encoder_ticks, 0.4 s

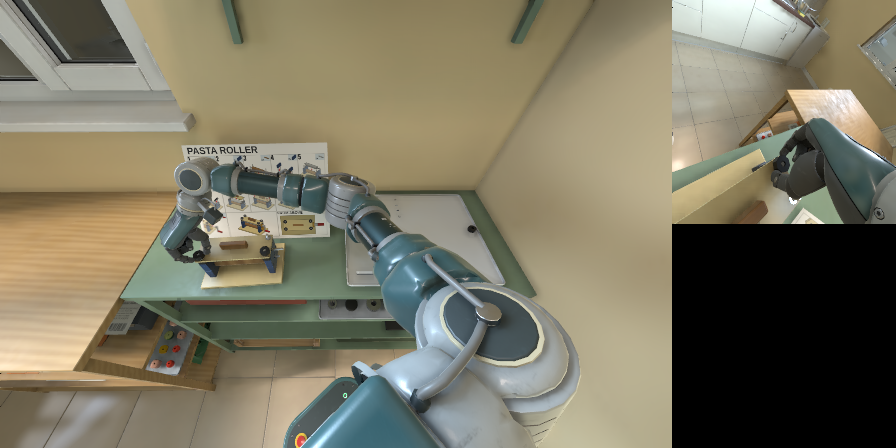R joints 67 24 -66 76 90 -72 -45, 578 33 120, 0 -2 -100, 2 100 -2, 12, tips 15 27 124, 15 65 125, 6 43 74, -10 40 66, -21 39 59. Torso joints 721. Base. Head -39 50. Camera 114 -51 617, 50 -40 -77, -63 -78 0
2809,2317,1296,2918,3076,1234,1539,12,15,27,124,15,65,125,6,43,74,-10,40,66,-21,39,59,721,0,0,2048,1605,2618

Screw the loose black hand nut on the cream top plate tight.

2809,2316,1296,2916,3076,1233,1537,0,20,73,101,23,24,101,6,43,70,-10,40,62,-20,39,55,721,0,0,2048,1605,2618
